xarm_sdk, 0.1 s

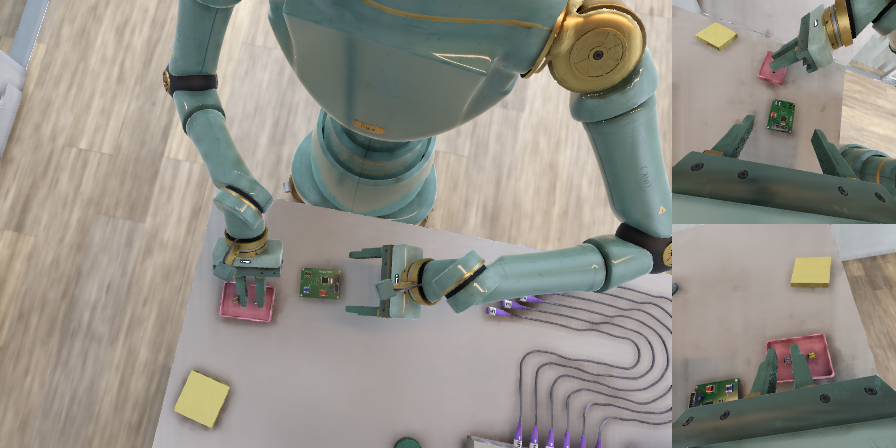R 509 -99 45, 67 20 -71, 28 -96 -1, 19. L 425 67 104, 18 -67 -72, -97 -26 -1, 80. Camera 489 50 943, -17 -6 -98, -32 95 0
right.set_servo_cartesian([508.6, -98.6, 44.5, -179.5, -44.5, 16.0])
right.set_gripper_position(146)
left.set_servo_cartesian([424.5, 66.9, 104.1, -179.5, -44.3, -75.5])
left.set_gripper_position(617)

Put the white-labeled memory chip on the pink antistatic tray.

right.set_servo_cartesian([509.0, -98.6, 81.0, -179.6, -44.4, 16.0])
